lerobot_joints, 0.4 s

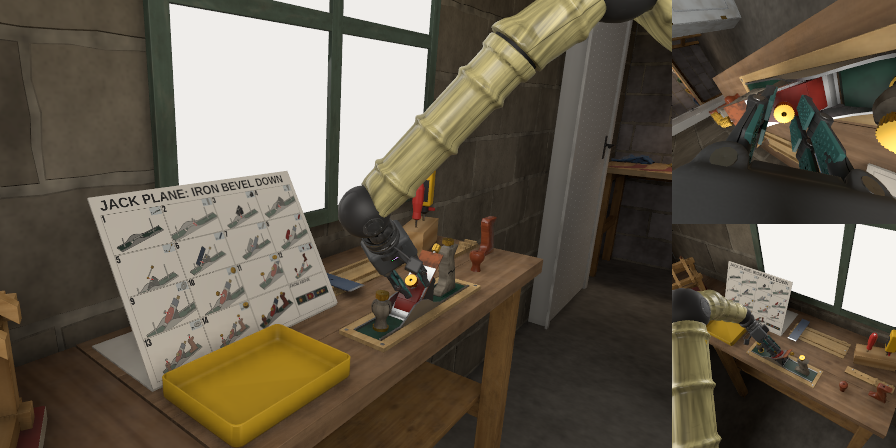R joints 120 -12 -4 81 -28 -70 90, 780 -264 78, -35 -61 -71, 80 20 -57, 30. Torso joints 680. Base. Camera 773 658 426, 17 -95 -26, -98 -18 3
{"j1.pos": 120.0, "j2.pos": -11.8, "j3.pos": -3.5, "j4.pos": 81.2, "j5.pos": -27.6, "j6.pos": -70.1, "j7.pos": 89.7, "grip.pos": 26, "t1.pos": 680.1, "forward.pos": 0.0, "left.pos": 0.0, "turn_left.pos": 0.0}

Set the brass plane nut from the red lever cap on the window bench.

{"j1.pos": 118.6, "j2.pos": -19.8, "j3.pos": -14.0, "j4.pos": 81.0, "j5.pos": -14.9, "j6.pos": -67.3, "j7.pos": 131.1, "grip.pos": 27, "t1.pos": 680.1, "forward.pos": 0.1, "left.pos": 0.0, "turn_left.pos": 0.0}
